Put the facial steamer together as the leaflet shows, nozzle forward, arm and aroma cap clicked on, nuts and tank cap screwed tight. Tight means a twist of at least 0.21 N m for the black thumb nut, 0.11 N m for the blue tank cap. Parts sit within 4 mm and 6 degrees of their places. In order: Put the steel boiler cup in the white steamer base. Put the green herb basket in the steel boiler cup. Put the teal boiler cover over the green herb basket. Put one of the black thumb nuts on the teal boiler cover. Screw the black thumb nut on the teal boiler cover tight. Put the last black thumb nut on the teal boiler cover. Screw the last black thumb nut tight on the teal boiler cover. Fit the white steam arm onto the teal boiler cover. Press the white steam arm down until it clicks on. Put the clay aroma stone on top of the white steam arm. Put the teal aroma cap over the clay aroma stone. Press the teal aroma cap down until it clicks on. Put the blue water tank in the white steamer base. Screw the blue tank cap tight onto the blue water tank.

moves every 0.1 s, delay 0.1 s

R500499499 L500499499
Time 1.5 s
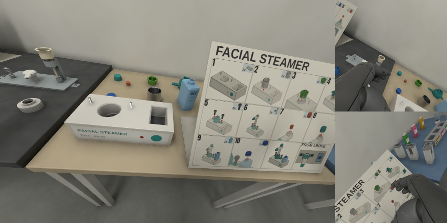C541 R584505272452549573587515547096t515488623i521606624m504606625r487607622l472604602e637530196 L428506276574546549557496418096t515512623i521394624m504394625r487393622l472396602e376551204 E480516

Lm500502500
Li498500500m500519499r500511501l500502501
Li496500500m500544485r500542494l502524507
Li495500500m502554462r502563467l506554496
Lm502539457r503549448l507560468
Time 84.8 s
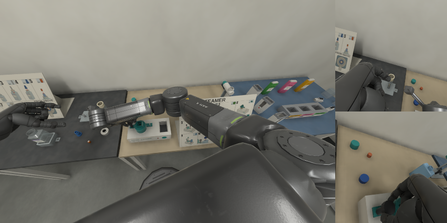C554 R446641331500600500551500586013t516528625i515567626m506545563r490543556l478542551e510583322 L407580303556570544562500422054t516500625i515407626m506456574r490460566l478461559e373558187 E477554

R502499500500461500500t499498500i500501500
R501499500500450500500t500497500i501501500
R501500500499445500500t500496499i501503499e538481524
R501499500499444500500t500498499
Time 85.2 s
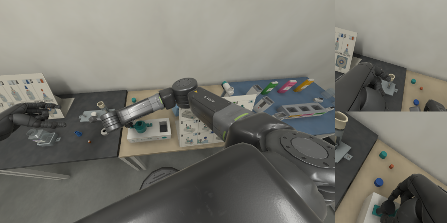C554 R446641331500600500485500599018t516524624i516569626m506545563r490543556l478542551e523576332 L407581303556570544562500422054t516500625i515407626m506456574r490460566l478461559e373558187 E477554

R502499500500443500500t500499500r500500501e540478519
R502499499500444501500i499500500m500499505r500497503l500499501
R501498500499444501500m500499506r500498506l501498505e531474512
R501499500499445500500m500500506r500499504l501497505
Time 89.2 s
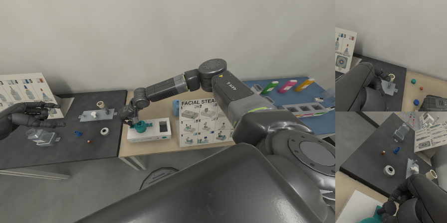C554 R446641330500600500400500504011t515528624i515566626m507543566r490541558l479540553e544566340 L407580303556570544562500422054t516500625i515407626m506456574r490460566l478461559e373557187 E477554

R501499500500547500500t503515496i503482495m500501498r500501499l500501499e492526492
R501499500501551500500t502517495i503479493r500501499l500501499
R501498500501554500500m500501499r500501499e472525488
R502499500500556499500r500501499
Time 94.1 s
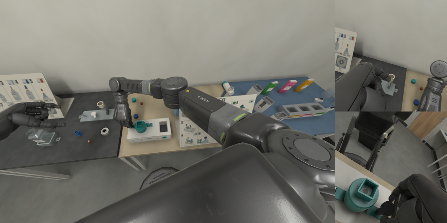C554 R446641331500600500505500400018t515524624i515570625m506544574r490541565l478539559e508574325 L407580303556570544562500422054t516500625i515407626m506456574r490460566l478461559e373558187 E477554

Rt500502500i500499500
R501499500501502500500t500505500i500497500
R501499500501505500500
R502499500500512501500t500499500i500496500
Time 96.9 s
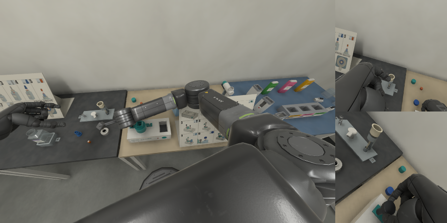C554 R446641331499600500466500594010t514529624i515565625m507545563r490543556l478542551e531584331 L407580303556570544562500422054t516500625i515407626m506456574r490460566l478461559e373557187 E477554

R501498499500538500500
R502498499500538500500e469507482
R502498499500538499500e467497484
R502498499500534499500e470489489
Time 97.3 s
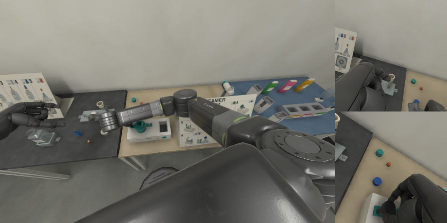C554 R446641331499600500526500596010t513529624i515565625m507545563r490543556l478542551e516588323 L407580303556570544562500422054t516500625i515407626m506456574r490460566l478461559e373557187 E477554

R502498499500526500500e477487494
R502498499500516500500t507533486i506469486
R502498499500507500500
hold
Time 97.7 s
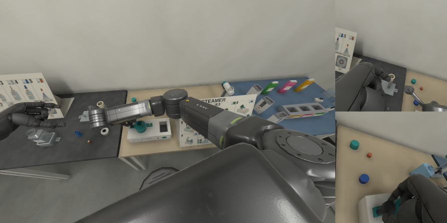C554 R446641331500600500555500584010t514529624i515565625m507545563r490543556l478542551e510584321 L407580303556570544562500422054t516500625i515407626m506456574r490460566l478461559e373558187 E477554

hold
R501498499
Rt503526491i504476491
R501498499500498500500t501509498i501491498
R501498499500494500500t500499500i500501500
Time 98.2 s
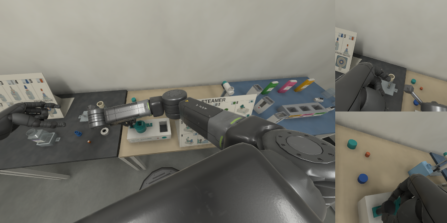C554 R446641331500600500556500583010t515529624i515565625m507545563r490543556l478542551e510585321 L407580303556570544562500422054t516500625i515407626m506456574r490460566l478461559e373558187 E477554

R501498499500485500500t500498500e508493509
R501498500500475500500t500498500i500501500
R502498500500462500500t500498500i500501500
R502499500500452500500t500497500i500502500
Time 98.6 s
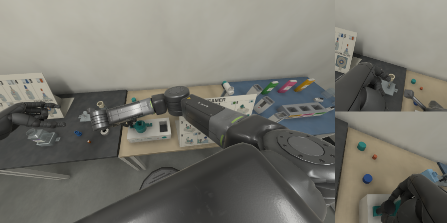C554 R446641331500600500538500592014t515527624i515568625m507545563r490543556l478542551e513582324 L407580303556570544562500422054t516500625i515407626m506456574r490460566l478461559e373558187 E477554

R502499500500448500500e537481524
R501499500499447500500t500497500m500499503r500499502l500499501
R501499500499446500500t500499500i500499500m500500506r501497503l501497503e539478519
R501500499499446500500i500499500m500500506r500498506l501499504
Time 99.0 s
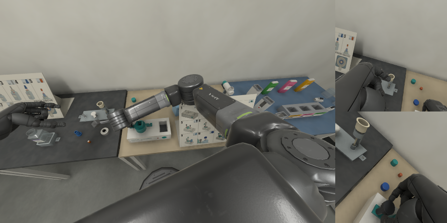C554 R446640331501600500460500592018t515524624i515570625m507544565r490542557l478541551e531574335 L407580303556570544562500422054t516500625i515407626m506456574r490460566l478461559e373557187 E477554

R501499500500446501500m500500503r500499504l501499506e532476513
R501499500499448501500i501500500m500500502r500500503
R501499500499453500500m500500502r500500502l500499504
R501498500499458500500r500500502l500500502e500467505
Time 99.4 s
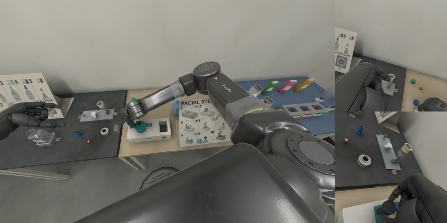C554 R446641330501600501408501540018t515524624i515570626m507544570r490540562l479540557e541564340 L407580303556570544562500422054t516500625i515407626m506456574r490460566l478461559e373557187 E477554

R501498501499465501500m500500502r500500502l500500501
R500498502499471501500i499500500m500500502r500500502
R500499502500476501500r500500502
R500498502501476501500m500500502
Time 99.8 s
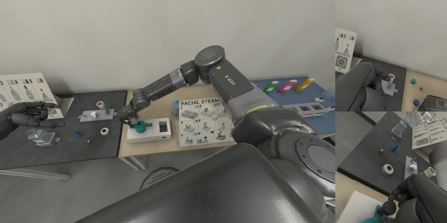C554 R446641330501600500400501498018t515524624i515570625m507544572r490540564l478539559e538555340 L407580303556570544562500422054t516500625i515407626m506456574r490460566l478461559e373557187 E477554

R501498500500475500500l501500501e506529498
R501499499500469500500e504543495
R501500499500462500500
R501500499500455500500
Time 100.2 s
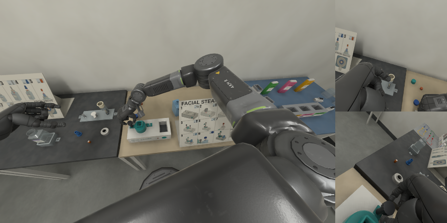C554 R446641331500600501410501457018t515524624i515570626m507544574r490540566l479539560e538568338 L407580303556570544562500422054t516500625i515407626m506456574r490460566l478461559e373558187 E477554

R500498499500449500500
R501499499500447500500
R501499500500446500500
R502499500500445500500
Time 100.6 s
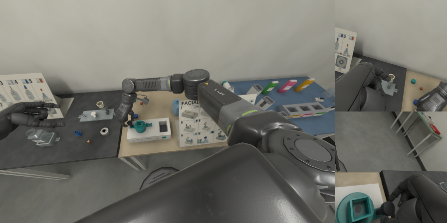C554 R446640331500600500451500413018t515524624i515570626m507544574r490540566l479539560e526573334 L407580303556570544562500422054t516500625i515407626m506456574r490460566l478461559e373557187 E477554

R502499500500447499500
R502498499501462499500
hold
hold
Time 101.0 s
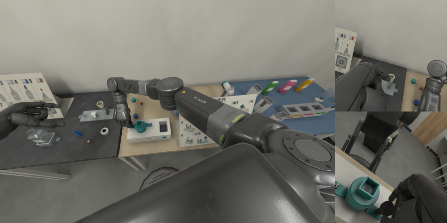C554 R446640330499600499517499401018t515524624i515570626m507544574r490540566l479539560e504572322 L407580303556570544562500422054t516500625i515407626m506456574r490460566l478461559e373557187 E477554

hold
R502499500500500500500
hold
R500499499
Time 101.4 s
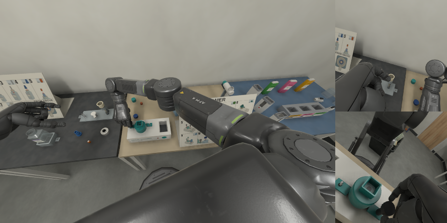C554 R446640331500600500520500402018t515524624i515570626m507544574r490540566l479539560e503572321 L407580303556570544562500422054t516500625i515407626m506456574r490460566l478461559e373558187 E477554

hold
hold
Rt500504500i500495500
R502500500501501500500i500494500
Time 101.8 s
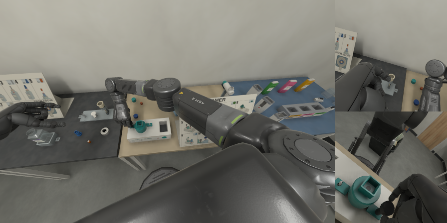C554 R446640331500600500520500402018t515524624i515570626m507544574r490540566l479539560e503572321 L407580303556570544562500422054t516500625i515407626m506456574r490460566l478461559e373557187 E477554

R502500500501502500500t500504500i501494500
R501499500500504500500t500502500e503496502
R501499500500508500500t502515496i503483495m500500499r500500498l500500498
R502499500500513500500t503528490i505472488m500500497r500500497
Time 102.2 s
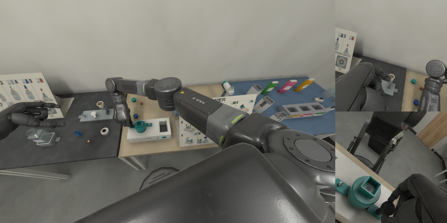C554 R446640331500600500517500401014t515526624i515566626m507544574r490540566l479539560e504572322 L407580303556570544562500422054t516500625i515407626m506456574r490460566l478461559e373557187 E477554

R502499500500520501500t504534486i506467484r500500497l500500497
R502499500500529501500m500500497r500500497
R501499500500535501500t506534486i507467485m500500497r500500497l501501498
R501499500500538500500m500500497r500500497l501501498e542502518
